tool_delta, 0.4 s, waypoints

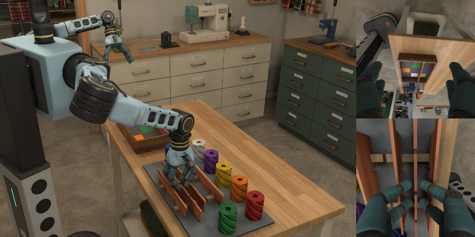R 3 680 929, 0 100 0, -91 0 -42, 12, tips 19 -14 131, 19 14 131, -19 13 131, -19 -14 131. L -300 498 1676, 24 88 -41, 87 0 50, 112, tips 19 66 131, 19 -66 131, -19 -66 131, -19 66 131. Base. Camera 748, 0 44 90, 100 0 0

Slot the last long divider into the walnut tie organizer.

R500500508500500500500t500501500i500500500m500499500r500500500 L500500500500500500500 B500500500
